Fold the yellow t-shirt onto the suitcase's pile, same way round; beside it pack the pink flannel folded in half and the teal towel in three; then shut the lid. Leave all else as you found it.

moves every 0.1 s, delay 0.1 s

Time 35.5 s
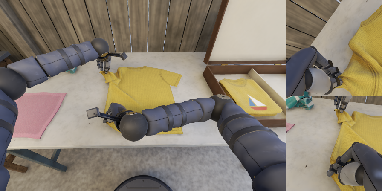C549 R461609311443582498497500600000t511565613i521544623m504585631r488580628l470580611e565586311 L444608392474597499503500400000t517463625i522449626m506450626r488453622l473451609e404556307 E500549

Rm500513498r499518499l503516496
Ri498484491m500513498r499516498l502516495
Rm500513497r499515497l500515494
Rm500513497r500514496l499512494
Rm500513496r500512496l498509495
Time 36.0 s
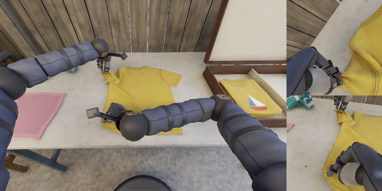C549 R461609311443582498497500600000t512567612i520543623m504606628r487605624l471603603e565586311 L444608392474597499503500400000t517463625i522449626m506450626r488453622l473451609e404556307 E500549

Rm500511496r499512495l498510494
R500500500501499500500t507503498i499494496m500488501r499487501l499488505
R500498500502497498500t502466511i501521504m500467502r500467500l502471509e502492503 L499500500500500499500
R501496500504494496500t501458512i503531503m500465500r501467500l502473508 L498501500
R501495500505491495500t500462511i503531504m500477498r501481498l502484502 L497502500500500498500
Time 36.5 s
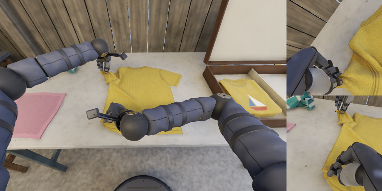C549 R461608311446584498490496599018t512538622i522563625m504579627r487578622l472580610e565583312 L444608392475597499503500400000t517463625i522449626m506450626r488453622l473451609e404556307 E500549

R501494500505490495500t503471506m500491498l501495499 L497503500500500498500
R501494500506490495500i500507499 L497502500500500498500
R501494500507489494500i499503500 L497502500500500498500
R500496500507488493500t501498500i499501500 L497502500500500497500
R500497500506487493500e504482505 L497502500
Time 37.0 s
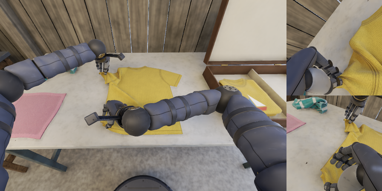C549 R462606311457590498469487594041t514519625i522575625m504574626r487576622l472577609e567576314 L442610392480598499503500400000t517463625i522449626m506450626r488453622l473451609e401557306 E500549

R499498500505485494500t502501500i499499500 L496503500500500498500
R499499500504484495500 L496503500500500497500
R499500500504483495500 L497502500501500497500
R500500501504483495500e509482502 L497503500501500497500
R499499500504482495500 L496503500500500497500
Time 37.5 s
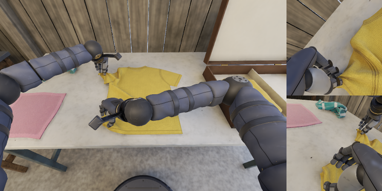C549 R462605311466594494443484581040t515520625i521574625m504574626r487576622l472577609e571567315 L441611392484599500503501400000t517463625i522449626m506450627r488453622l473451609e399559304 E500549

R499499500504482495500 L495503501500500497500
R499500500504482495500 L495503501500500497500
R498500501504482495500 L496503500500500497500
R498500500504482494500 L497503500500500497500
R498501500504483494500 L496503500500500497500
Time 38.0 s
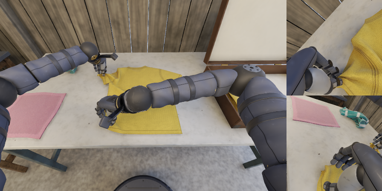C549 R462606311480598492416487552040t515520625i521574625m504574626r487576622l472577609e572557316 L439613393490600500503500400000t517463625i522449626m506450627r488453622l473451609e397560303 E500549

R498501500504483495500 L496503500500500497500
R498501500504483495500e493481501 L496503500500500497500e497502498
R498501500504484495500 L497503500500500497500
R497501499503485495500 L497503500500500497500
R497502499503485496500 L496503500500500498500
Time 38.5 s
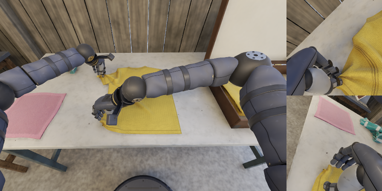C549 R461607311490599494404492527040t515520625i521574625m504574626r487576622l472577609e568549317 L437615393495600500503500400000t517463625i522449626m506450627r488453622l473451609e395562301 E500549

R497502500503486496500 L496502500500500498500
R498502500503487496500 L497502500500500498500
R498502500503488496500 L498502500500500498500
R497502499503489497500 L498502500500500498500
R497502499503490497500 L498502501500500498500
